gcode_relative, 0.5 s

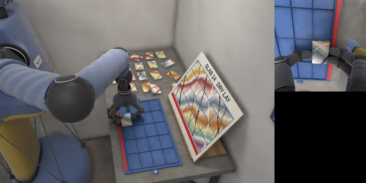R 557 -264 856, 0 0 -100, -100 -7 0, 48, tips 0 -36 159, 15 35 161, -15 35 161. Base. Camera 539 -1137 1810, 6 74 -66, 100 -10 -1

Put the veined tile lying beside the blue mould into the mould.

G91 G1 X4.3 Y5.7 Z19.5 A0.1 B0.3 C0.3 S48.2
M100 (thumb) 0.0 0.8 -1.1
